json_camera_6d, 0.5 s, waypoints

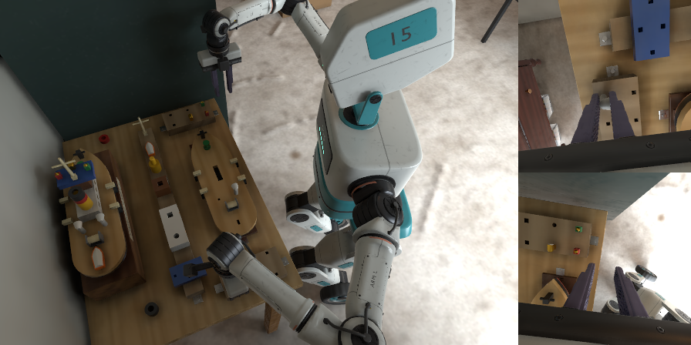R -124 -286 1223, 0 54 84, 92 -33 22, 35. L -69 299 938, 0 54 84, -38 -78 50, 17. Base. Camera 1011, 0 -54 -84
{"right": {"position": [-0.124, -0.286, 1.223], "rotation": [-0.392, -0.774, 0.497, 0.920, -0.327, 0.216], "gripper": 0.035}, "left": {"position": [-0.069, 0.299, 0.938], "rotation": [-0.923, 0.325, -0.206, -0.385, -0.777, 0.497], "gripper": 0.017}, "base": [0.000, 0.000, 0.000]}

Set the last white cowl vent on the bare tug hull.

{"right": {"position": [-0.124, -0.286, 1.223], "rotation": [-0.392, -0.775, 0.496, 0.920, -0.327, 0.216], "gripper": 0.035}, "left": {"position": [-0.072, 0.273, 0.921], "rotation": [-0.923, 0.325, -0.206, -0.385, -0.777, 0.498], "gripper": 0.001}, "base": [0.000, 0.000, 0.000]}
